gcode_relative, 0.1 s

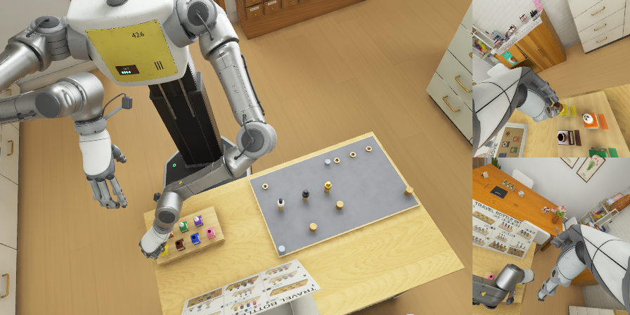R 562 10 548, 0 0 -100, 100 0 0, 104, tips 9 -10 133, 25 112 135, 7 113 135, -11 113 131. L 605 -40 113, 0 0 -100, -61 79 0, 9, tips 16 -36 135, 26 -60 136, 7 -61 135, -11 -44 71. Base. Camera 951 365 1253, -51 -9 -86, 5 99 -13

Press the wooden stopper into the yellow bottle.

T2 G91 G1 X0.4 Y-0.3 Z-1.2 A0.0 B0.0 C0.0 S0.0
T2 M100 (thumb) 0.1 -2.2 -0.1
T2 M100 (middle) 0.0 1.5 0.1
